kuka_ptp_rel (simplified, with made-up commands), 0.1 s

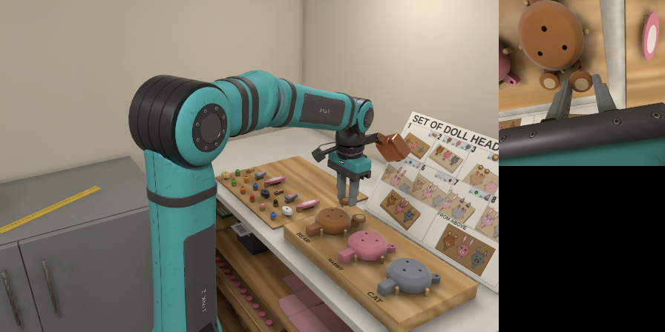R joints -32 -1 110 0 71 22, 544 302 93, 0 -1 -100, -18 98 -1, 33. Base. Camera -10 -617 666, 28 87 -41, 95 -32 -3

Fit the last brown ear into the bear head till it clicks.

PTP_REL {A1 -0.11, A2 0.16, A3 0.38, A4 0.00, A5 -0.54, A6 0.11}
GRIP(26.1)
